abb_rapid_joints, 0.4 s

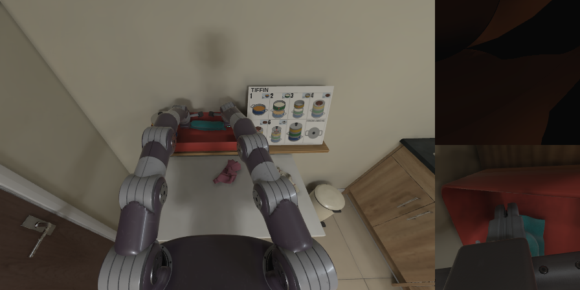R joints -14 77 -4 33 -17 42 112, 761 -64 388, 57 -7 -82, -82 -5 -57, 3. L joints -2 66 6 43 -3 31 96, 757 173 378, 57 1 -82, 82 3 57, 7. Torso joints 889. Base. Head 0 48. Camera 25 1 1013, 67 0 -75, 0 -100 0
T_ROB_R: MoveAbsJ [-13.7,76.8,-4.3,33.4,-17.3,41.9,111.8], vmax, fine, tool0;
T_ROB_R: g_MoveTo 2.9;
T_ROB_L: MoveAbsJ [-1.8,65.7,5.6,43.3,-2.9,30.7,95.8], vmax, fine, tool0;
T_ROB_L: g_MoveTo 7.2;
Set_torso [889.1];
Set_base [0.0,0.0,0.0];
Set_head [-0.1,48.0];

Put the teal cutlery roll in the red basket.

T_ROB_R: MoveAbsJ [-13.8,76.4,-3.8,34.0,-18.1,40.6,112.7], vmax, fine, tool0;
T_ROB_R: g_MoveTo 0.7;
T_ROB_L: MoveAbsJ [-1.8,65.0,6.3,44.2,-3.0,29.0,95.9], vmax, fine, tool0;
T_ROB_L: g_MoveTo 4.7;
